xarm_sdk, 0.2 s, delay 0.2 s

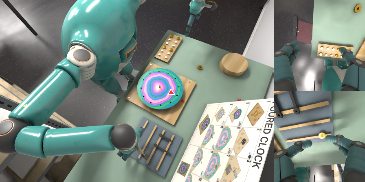R 380 -402 898, -1 3 -100, -19 -98 -3, 44, tips 0 -27 129, 12 23 130, -12 46 146. L 386 241 975, -1 0 -100, -1 -100 0, 110, tips 0 64 145, 12 -63 147, -12 -62 147. Base. Camera 489 -436 1594, -27 33 -90, 88 46 -10
right.set_servo_cartesian([379.9, -401.9, 898.4, -178.5, 0.8, -11.0])
right.set_gripper_position(294)
right.move_thumb(0.0, -26.5, 129.3)
right.move_index(11.5, 22.8, 130.3)
right.move_middle(-11.5, 45.6, 145.8)
left.set_servo_cartesian([385.8, 240.5, 974.6, -180.0, 0.5, -0.5])
left.set_gripper_position(740)
left.move_thumb(0.0, 64.3, 145.3)
left.move_index(11.5, -62.6, 146.8)
left.move_middle(-11.5, -62.5, 146.9)
base.move(0.0, 0.0, 0.0)

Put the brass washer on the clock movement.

right.set_servo_cartesian([378.3, -409.4, 885.5, -178.8, 0.5, -9.0])
right.set_gripper_position(298)
right.move_thumb(0.0, -36.8, 134.1)
right.move_index(11.5, 22.3, 130.8)
right.move_middle(-11.5, 25.2, 130.7)
left.set_servo_cartesian([386.1, 239.8, 973.8, -179.9, 0.5, -0.5])
left.move_thumb(0.0, 64.3, 145.2)
left.move_index(11.5, -63.0, 146.8)
left.move_middle(-11.5, -62.7, 146.8)
base.move(-0.1, 0.2, 0.0)
